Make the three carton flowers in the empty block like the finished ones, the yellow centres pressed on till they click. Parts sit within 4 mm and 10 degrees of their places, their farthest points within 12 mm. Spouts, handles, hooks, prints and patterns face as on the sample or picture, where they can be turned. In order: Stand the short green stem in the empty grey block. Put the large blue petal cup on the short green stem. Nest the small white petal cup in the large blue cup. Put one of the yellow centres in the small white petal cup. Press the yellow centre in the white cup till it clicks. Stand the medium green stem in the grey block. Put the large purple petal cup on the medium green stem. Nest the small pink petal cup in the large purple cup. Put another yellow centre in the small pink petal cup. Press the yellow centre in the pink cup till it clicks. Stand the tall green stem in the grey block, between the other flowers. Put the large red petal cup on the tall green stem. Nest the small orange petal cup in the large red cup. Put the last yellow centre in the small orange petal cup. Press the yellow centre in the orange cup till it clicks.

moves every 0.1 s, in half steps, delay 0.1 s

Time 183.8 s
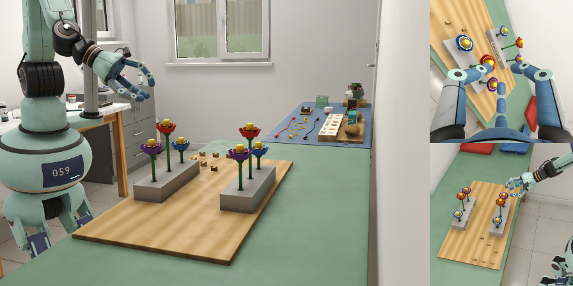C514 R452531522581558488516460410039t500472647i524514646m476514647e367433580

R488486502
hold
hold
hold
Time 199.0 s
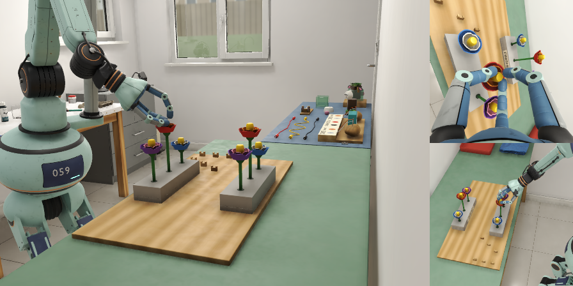C514 R466550521576564510542463417014t500483646i510506644m487510646e384442558

R500492500t500501500i502501501m501496499
R500494500
hold
Rm502498499
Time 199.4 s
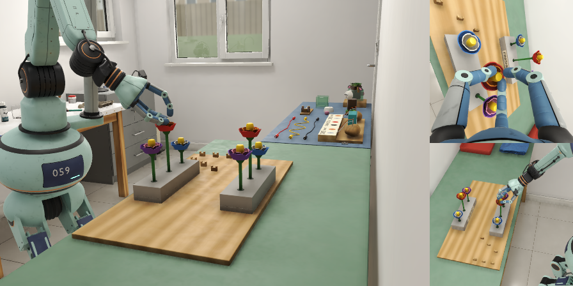C514 R466549521576564510542463417016t500481646i511506644m486509646e384442559

hold
hold
R502502498t500504499i499500500m503497499
R502504498
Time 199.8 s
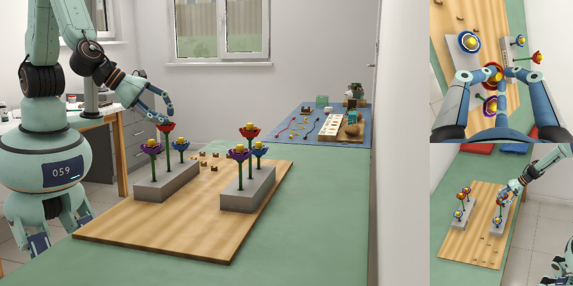C514 R466549520576564510542463417016t500481647i512507645m486509646e384442559

R502504498
R502506498
hold
R500502500
